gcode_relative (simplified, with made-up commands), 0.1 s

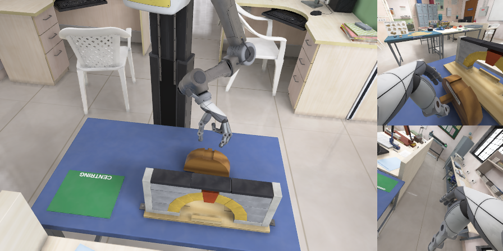R 488 -377 495, 0 0 -100, 100 0 0, 104, tips 9 -10 133, 25 112 135, 7 113 135, -11 113 131. L 438 429 101, 52 5 -85, 9 -100 0, 63, tips 12 -11 134, 26 -90 135, 6 -91 135, -11 -43 71. Base. Camera 1141 606 799, -70 -27 -66, -39 92 4

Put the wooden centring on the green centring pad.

T2 G91 G1 X4.4 Y1.2 Z6.2 A0.2 B2.5 C-5.9 S63.6
